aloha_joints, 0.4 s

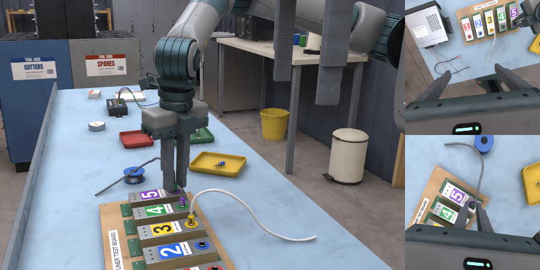R joints 110 9 -122 82 -68 68 -57, 666 -30 60, 3 -6 -100, -87 -50 0, 22. L joints 126 43 -99 106 120 -98 63, 524 231 317, 0 0 -100, 0 -100 0, 128. Torso joints 684. Camera 739 696 417, -17 -93 -33, -98 18 0
[2.207, 0.758, -1.732, 1.852, 2.087, -1.714, 1.094, 1.00, 1.911, 0.152, -2.135, 1.429, -1.194, 1.187, -0.987, 0.17, 0.684]

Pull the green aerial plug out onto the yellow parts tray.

[2.208, 0.758, -1.731, 1.853, 2.088, -1.714, 1.095, 1.00, 1.924, 0.156, -2.130, 1.436, -1.192, 1.193, -0.984, 0.00, 0.685]
